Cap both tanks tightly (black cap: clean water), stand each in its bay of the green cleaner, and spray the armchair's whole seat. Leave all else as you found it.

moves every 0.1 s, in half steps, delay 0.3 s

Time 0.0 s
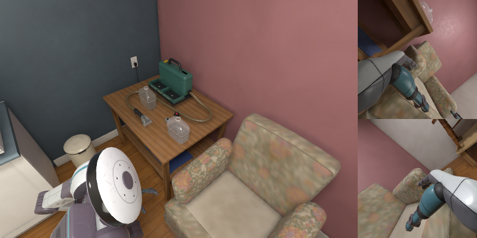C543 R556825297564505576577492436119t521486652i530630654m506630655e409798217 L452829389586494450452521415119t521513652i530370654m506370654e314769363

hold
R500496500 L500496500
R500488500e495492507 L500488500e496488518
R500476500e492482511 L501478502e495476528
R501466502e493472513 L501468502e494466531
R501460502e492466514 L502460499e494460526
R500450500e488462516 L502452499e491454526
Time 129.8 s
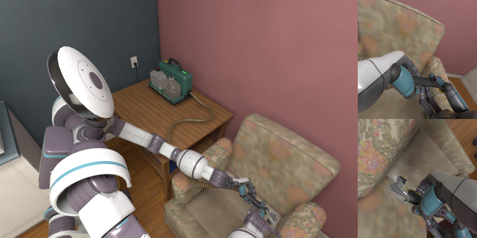C543 R616764355561526575469595492031t521530653i529583654m506580654e515686244 L606759366552566445435489425025t521468653i529421654m505425655e465730440

R537508532505498493500 L538498534506500494500
R539506537504498491500 L539498537505498493500
R531504538505500493500 L531496538506498494500
R516502537504500495500 L519494538507498496500e507488517
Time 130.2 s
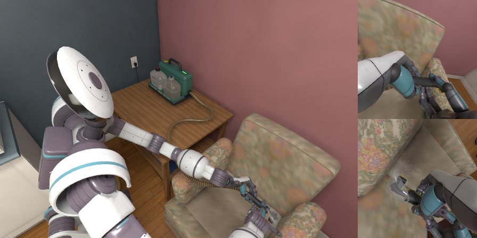C543 R620764358561523576471596494031t521530653i529583654m506580654e518688248 L609759369553565446435491425025t520468653i529421654m505425655e467728441

R496502537503500498500 L498490538506500499500e501492530
R478502538504500500500 L480490539506500503500e488498536
R468502537505500502500 L471490537506500506500e483502539
R465500536505498504500 L470488536506500506500e483500539
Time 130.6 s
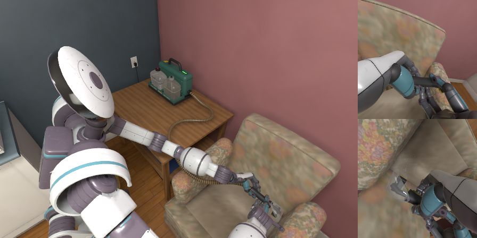C543 R626764365561519577474597497031t521530653i529583654m506580654e520691253 L615759376556566449435496424025t520468653i529421654m505425655e468726442

R465502536505498504500 L468488537507500505500e484498541
R466500538505498504500 L468488537507500505500e483496539
R463502537505500504500 L468490537506500506500e485498538
R463500537505500504500 L470488536506500506500e485496538
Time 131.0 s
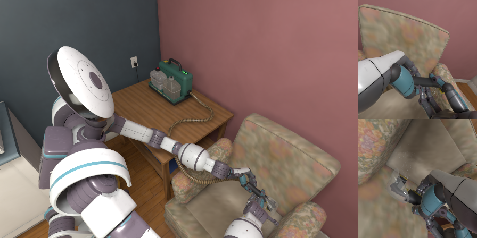C543 R621763372561517578472596502031t521530653i529583654m506580654e520693255 L610758383554569452435498424025t520468653i529421654m505425655e465726449

R463502537505498504500 L470490536507500508500e485496538
R466500538506498503500 L471488537506500506500e486494536
R464502539506498503500 L470488536506500506500e484494537
R464500539505500504500 L470488536506500506500e485492534
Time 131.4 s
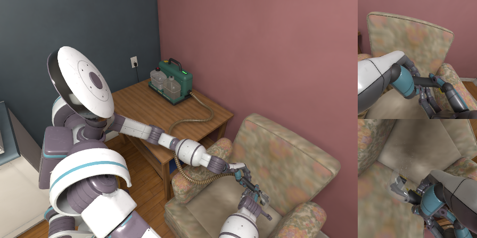C543 R613763381560516578467594506031t520530653i529583654m506580654e520695256 L603756392551574456436500424025t521468653i529421654m505425655e461726459

R463500537505500504500 L470488536507500508500e485492534
R463500537505498504500 L470488536508500507500e485492534
R463502537506498503500 L470490536508500507500e485492534
R464502539506498503500 L470490536506500506500m501510495e485490534
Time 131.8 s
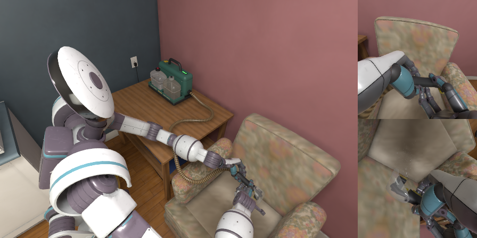C543 R608762388560514579464593510031t520530653i529583654m506580654e520697258 L597755398549577459436500423025t520468653i529421654m505425655e458725464

R463502537505500504500 L470490536506500506500
R463500537505500504500 L470488536506500506500
R463502537505498504500 L470490536507500508500
R464502539505498504500 L470490536507500508500
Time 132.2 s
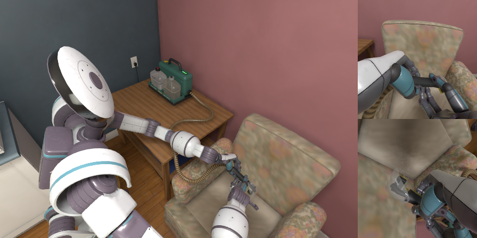C543 R601761396559512580461591515031t520530653i529583654m506580654e520700260 L591754405546581463436501423025t520468653i529421654m505425655e454724471

R466502538505498504500 L471490535507500508500e486486533
R465502536506500503500 L471490535506500506500e486484533
R463502537506500503500 L470490533507500505500e485486531
R462502538505498504500 L469490534508500507500e483488530
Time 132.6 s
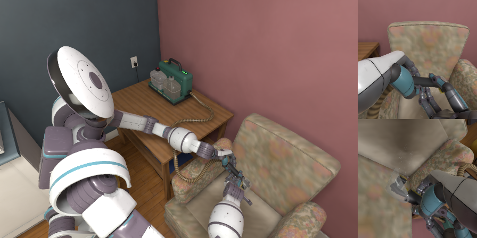C543 R594761405558511581456588519031t520530653i529583654m506580654e519704263 L584752414542585467436502423025t521468653i529421654m505425654e450722479

R463500537505498504500 L470490536507500508500e484488529
R466500538505500504500 L471490535506500506500e483486528
R464502539505500504500 L471490535506500506500
R466500538505498502500 L471488535506500506500
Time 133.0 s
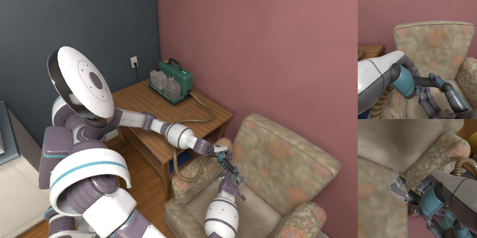C543 R588760411558510581453586523031t520530653i529583654m506580654e519706266 L578751420539587471436504423025t521468653i529421654m505425654e447720483

R472502536505498502500e499516519 L477490533506500506500
R482502538505500502500e502516524 L488494536506500503500
R505504538505500497500t501536488m500496499e504516532 L509496536507502501500
R524506539505500493500e507516537 L527498535507502496500
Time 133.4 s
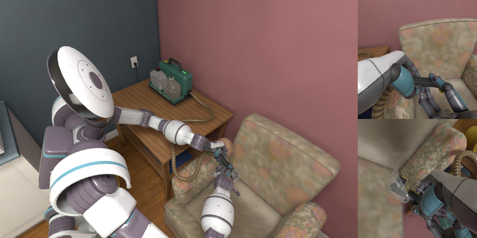C543 R582760419557508582450583526031t520530653i529583654m506580654e518710269 L572750427536590475436504423025t521468653i529421654m505425654e443718489

R537506537504502491500e511512540 L538498534508500493500
R538506531504502491500 L537500529505500493500
R536504514501500490500 L536498512502500492500
R534506495498500492500 L534502495499500494500
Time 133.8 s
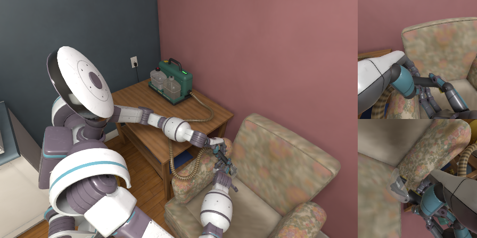C543 R583759427557504582451582530031t521530653i529583654m505580654e519713275 L574749435536591479435508424025t521468653i529421654m505425654e442716492

R530506476496500493500 L531502478497500495500e521502481
R530504467493500492500 L529502470494500494500e522504478
R529504463492502493500 L529502465494500494500e520508475
R529506463492502493500 L529504465494500494500e519510473
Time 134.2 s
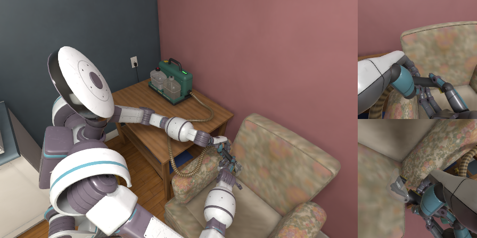C543 R591760430558500581455584532031t521530653i529583654m505580654e522713280 L581750438540590480436512424025t521468653i529421654m505425654e444716490

R529506463493500492500 L529504465494500494500e519508473
R529506463493500492500 L529504465494500494500
R529504463492500493500 L529504465494500494500
R529506463492500493500 L529504465494502494500
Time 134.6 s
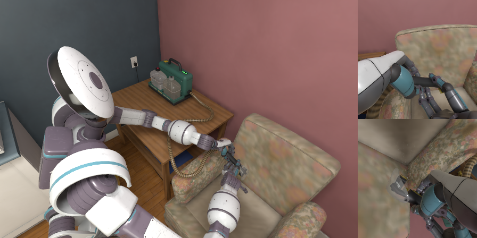C543 R598760423559501581459586529031t521530653i529583654m505580654e522710277 L588751431543587477436512424025t521468653i529421654m505425654e449717485

R529506463492500493500 L530504467493500495500
R529506463492502493500 L529504465492500493500e519506473
R528504461491502492500 L529504465493500492500
R528506461492500491500 L529504465494500494500
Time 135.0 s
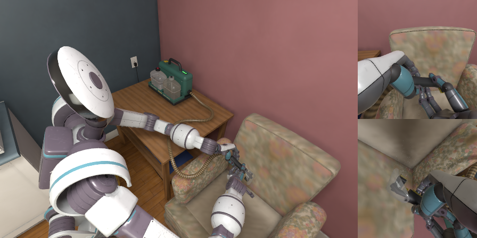C543 R605761414558502581463589525031t521530653i529583654m505580654e523706274 L595753423547584472436511424025t521468653i529421654m505425654e454720477

R529506463493500492500 L529504465494500494500
R529506463492500493500 L530504467494500494500
R529506463492500493500 L530504467494500494500e520502470
R529506463492502493500 L529504465493500495500e520500470
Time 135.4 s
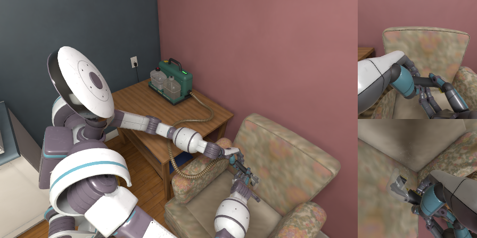C543 R612762406559503581467592521031t521530653i529583654m505580654e523704271 L601754416550580468436510424025t520468653i529421654m505425654e457721471

R529506463492502493500 L530504467493500495500e519502469
R529506463492500493500 L529504465494500494500e518504467
R531506462492500493500 L529504465494500494500
R531506462493500492500 L530504464494500494500
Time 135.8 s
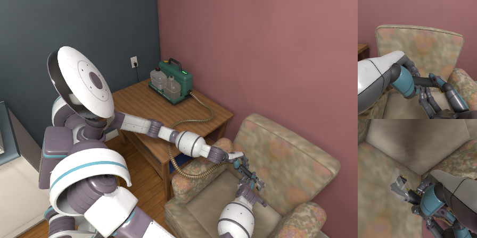C543 R618762399560505580470594516031t521530653i529583654m505580654e524702269 L607755408553577464436509424025t521468653i529421654m505425654e461722464

R530506460492500491500 L531504466493500495500
R528506461491502492500 L529506465494500494500
R529506463492502493500 L529504465493500492500e519498464
R529508463492500493500 L530506467493500492500e520496466
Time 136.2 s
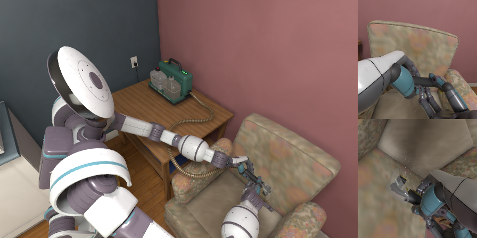C543 R624763392560506580473595513031t521530653i529583654m505580654e524701268 L613757402556574461436508423025t521468653i529421654m505425654e464723458

R531506462492500493500 L531504466493500495500
R530508460492500493500 L530506464494500497500
R531506462493502492500 L531504466494500494500
R530506467493502492500 L532504471496500493500e525484472
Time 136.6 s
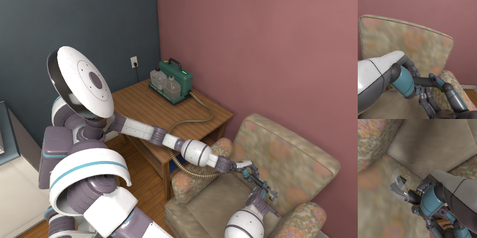C543 R631763384561507579477597508031t521530653i529583654m505580654e524699267 L619758394559569458436507423025t521468653i529421654m505425654e468723451

R534506483496500493500 L533504486497500495500e533468489
R538506502498500492500 L538500502501500493500e537460497
R541508520501500490500 L540502521503498494500e535458501
R542506534504500491500 L541500532505498493500e534458504
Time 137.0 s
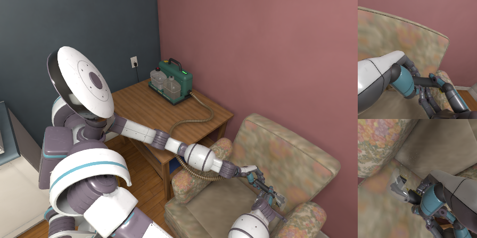C543 R638764376561508578482598504031t521530653i529583654m505580654e525699267 L627760387561565454436507424025t520468653i529421654m505425654e475719442

R540504535504500491500 L540498535506498494500e533458502
R533504530502500492500 L533498530504500495500e530462499
R519506517 L519496517503500496500e518476499
hold
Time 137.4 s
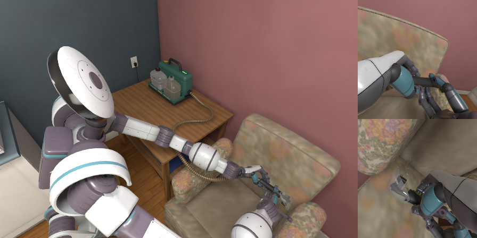C543 R646765379561504579486599506031t521530653i529583654m505580654e527702275 L635760390564563456437511423025t520468653i529421654m505425654e480713442

R497504499
R497502499499500498500
hold
hold
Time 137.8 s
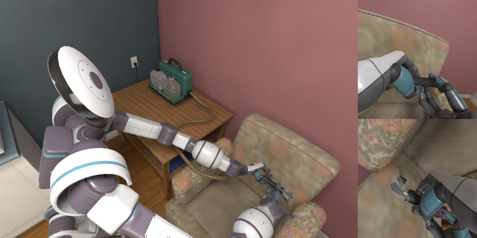C543 R651765383561501579488599508031t521530653i529583654m505580654e528704281 L639760394566562457437514424025t520468653i529421654m505425654e484708442

hold
hold
R490504510500500500500 L492496509501500502500e500490521
R480502521501500502500 L482494521505498504500e497490539
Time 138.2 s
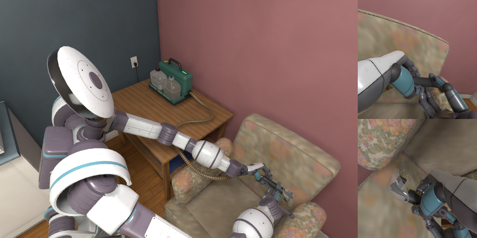C543 R651765383561501579488599508031t521530653i529583654m505580654e528704282 L639760394566562457437514423025t520468653i529421654m505425654e484708442

R471500530504500503500 L474490531505498504500e489494550
R469500534504498503500 L471490535505500504500
R469500534504498503500 L471488535506500506500
R469502534504498503500 L471490535506500506500
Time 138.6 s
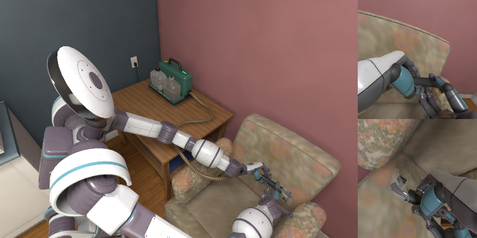C543 R649765386561501579487599509031t521530653i529583654m505580654e528704281 L637760397566564459438515423025t521468653i529421654m505425654e483707448

R469502534505500504500 L472490532506500506500
R469502534505500504500 L470490533506500506500e485492547
R469500534505498502500e500500500 L470488533506500506500e485488547
R469500534505498502500 L471488535506500506500e483490544
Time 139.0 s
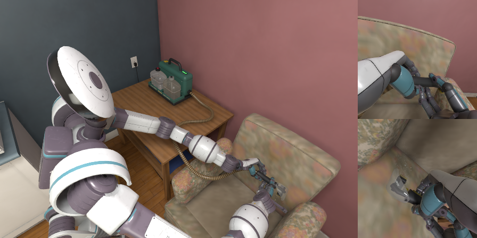C543 R643764392561499580484598513031t521530653i529583654m505580654e528705281 L631759403564567462438516423025t521468653i529421654m505425654e480707455

R469500534504498503500 L472488532506500506500e484490541
R467502535505498504500 L470492533506500506500e484490541
R469502534505500504500 L470490533505500504500e484490541
R469500534504500503500 L472490532506500506500
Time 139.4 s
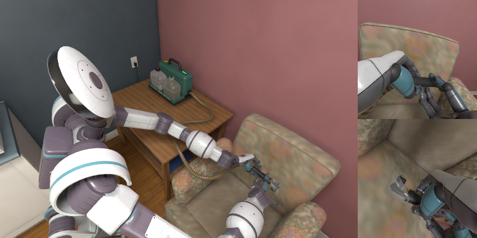C543 R637763400560498580481597517031t521530653i529583654m505580654e528705281 L625757410561571465437516424025t521468653i529421654m505425654e476706464

R469500534504498503500 L472490532506500506500
R469502534505498504500 L472488532506500506500
R467502535505498504500 L472490532506498506500
R469500534505498502500 L472488532506498506500e486484536
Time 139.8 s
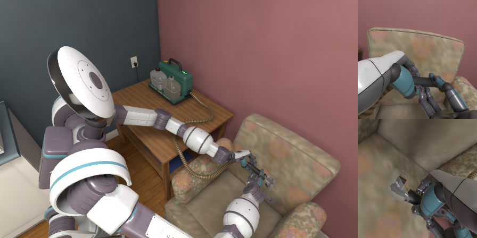C543 R630763408560497580477595521031t521530653i529583654m505580654e527706283 L619756417559575469437518424025t521468653i529421654m505425654e472704474

R467500535505500502500 L472490532506500506500e486482536
R467500535505500504500 L472490532506500506500e485484534
R467500535505498504500 L472490532506500506500e484486532
R469502534505498504500 L472490532506500506500e484486529
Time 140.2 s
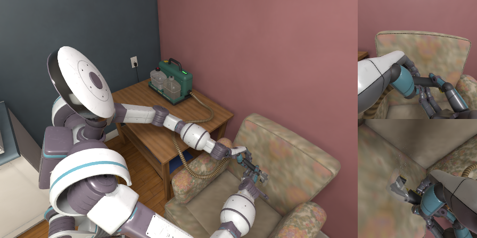C543 R625762414559496580474593524031t520530653i529583654m505580654e527708284 L613755423557577472437518424025t521468653i529421654m505425654e469703479

R469502534504498503500 L474490531506500506500e484486529
R469500534504500503500 L474488531506498506500e484486529
R467502535504500503500 L472490532506498506500e483486528
R470500536506498503500 L472488532506500506500e483484528
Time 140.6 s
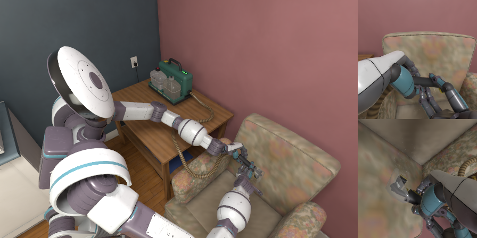C543 R619762421559494580470591528031t520530653i529583654m505580654e526709286 L607754430554581475437519425025t521468653i529421654m505425654e465700486

R467500535506498503500 L472490532506500506500e482484529
R466504533504498503500 L473492529506500506500e482486526
R469502534504498503500 L474490531506498506500e482486526
R470500536505500504500 L474490531506498506500e482484526
